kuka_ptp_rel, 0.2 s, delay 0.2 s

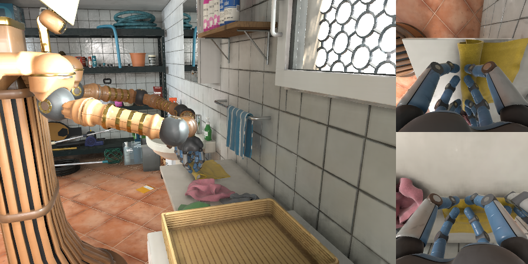R joints 31 78 -96 103 73 -86 31, 660 -48 51, 8 1 -100, 74 67 6, 23, tips 0 -22 179, 22 0 179, 0 21 178, -22 0 179. L joints 35 80 -97 105 74 -84 -66, 663 85 50, 8 0 -100, 74 67 6, 24, tips 0 22 179, 22 0 179, 0 -22 179, -20 0 178. Torso joints 279. Base. Camera 264 -1393 611, 29 92 -25, 95 -31 -1

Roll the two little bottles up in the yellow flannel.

R: PTP_REL {A1 -0.98, A2 -0.20, A3 0.67, A4 -3.21, A5 2.66, A6 -0.88, A7 -2.45}
R: GRIP(25.9)
L: PTP_REL {A1 -1.41, A2 0.26, A3 0.28, A4 -3.65, A5 3.25, A6 -0.92, A7 -2.46}
L: GRIP(24.7)
SET_torso({t1 1.1})
